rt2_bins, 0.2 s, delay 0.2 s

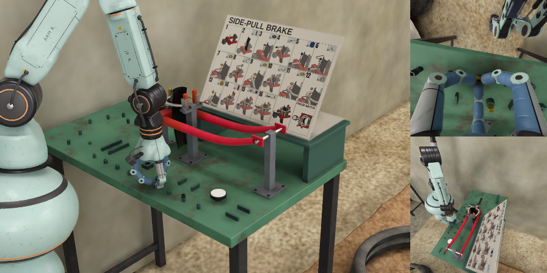R 160 -267 11, 0 0 -100, 55 83 0, 12, tips 0 -14 132, 12 7 132, -12 7 133. Base. Camera -977 -1106 826, 78 46 -43, 50 -87 -3

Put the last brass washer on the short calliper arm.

0 130 130 142 128 128 135 255 128 128 128 128 128 128 128 128 128 128 128 128
